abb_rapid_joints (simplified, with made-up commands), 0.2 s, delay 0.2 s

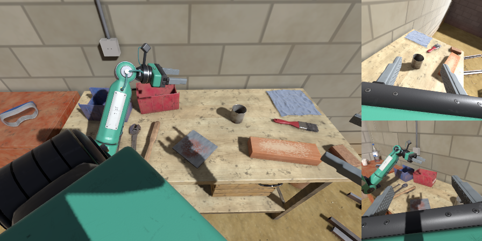R joints 34 30 -23 126 -85 56 -36, 481 -30 450, 11 99 -7, 98 -10 19, 110. L joints 3 30 38 116 -102 74 -28, 544 479 336, 86 -44 -27, -43 -90 10, 74. Torso joints 828. Camera 112 57 719, 49 48 -73, 69 -72 0
T_ROB_R: MoveAbsJ [34.4,30.0,-22.9,126.3,-85.0,56.0,-35.5], v10, fine, tool0;
T_ROB_R: g_MoveTo 110.0;
T_ROB_L: MoveAbsJ [3.5,29.9,37.8,116.0,-101.9,74.2,-28.2], v10, fine, tool0;
T_ROB_L: g_MoveTo 74.1;
Set_torso [827.9];

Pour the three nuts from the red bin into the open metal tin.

T_ROB_R: MoveAbsJ [34.4,30.0,-22.9,126.4,-85.0,56.0,-35.5], v10, fine, tool0;
T_ROB_L: MoveAbsJ [8.6,40.5,29.1,99.1,-100.0,80.1,-37.6], v400, fine, tool0;
T_ROB_L: g_MoveTo 62.2;
